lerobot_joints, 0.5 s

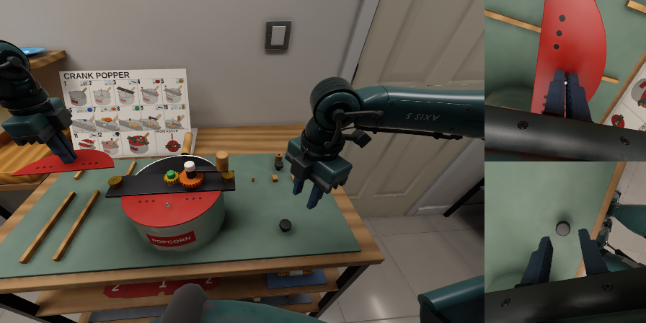R joints 100 59 -94 127 -83 90 141, 353 -214 977, -1 0 -100, -96 -29 1, 34. L joints 115 39 -120 71 -67 83 111, 561 296 1015, 1 -1 -100, 100 -9 1, 4. Torso joints 376. Base. Head -13 41. Camera 112 -19 1313, 74 -17 -65, -23 -97 0
{"right_j1.pos": 100.2, "right_j2.pos": 59.1, "right_j3.pos": -94.3, "right_j4.pos": 127.3, "right_j5.pos": -82.7, "right_j6.pos": 90.4, "right_j7.pos": 141.1, "right_grip.pos": 31, "left_j1.pos": 115.1, "left_j2.pos": 39.0, "left_j3.pos": -120.5, "left_j4.pos": 71.1, "left_j5.pos": -66.9, "left_j6.pos": 83.0, "left_j7.pos": 110.7, "left_grip.pos": 4, "t1.pos": 376.1, "forward.pos": 0.0, "left.pos": 0.0, "turn_left.pos": 0.0, "pan.pos": -13.1, "tilt.pos": 40.6}

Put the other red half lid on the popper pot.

{"right_j1.pos": 100.2, "right_j2.pos": 59.2, "right_j3.pos": -94.3, "right_j4.pos": 127.3, "right_j5.pos": -82.7, "right_j6.pos": 90.3, "right_j7.pos": 141.1, "right_grip.pos": 31, "left_j1.pos": 115.7, "left_j2.pos": 28.1, "left_j3.pos": -116.2, "left_j4.pos": 74.5, "left_j5.pos": -64.3, "left_j6.pos": 83.2, "left_j7.pos": 122.5, "left_grip.pos": 0, "t1.pos": 376.1, "forward.pos": 0.0, "left.pos": 0.1, "turn_left.pos": 0.0, "pan.pos": -13.0, "tilt.pos": 40.6}
